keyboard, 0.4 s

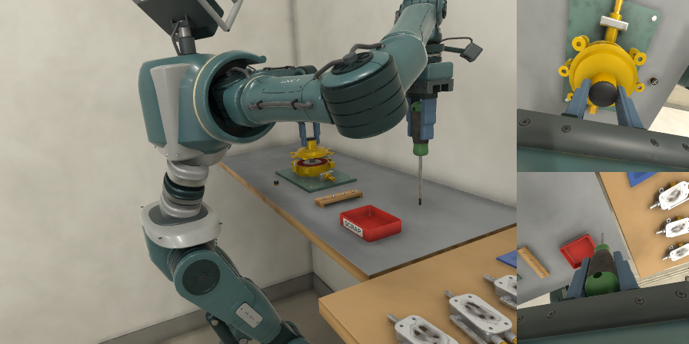R 286 151 652, -1 100 -2, 15 -2 -99, 32. L 143 255 1138, 0 100 -1, -93 0 -36, 37. Base. Camera 380, -3 29 96, 99 11 0

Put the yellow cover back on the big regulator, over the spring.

R> x32 L> f19 x36
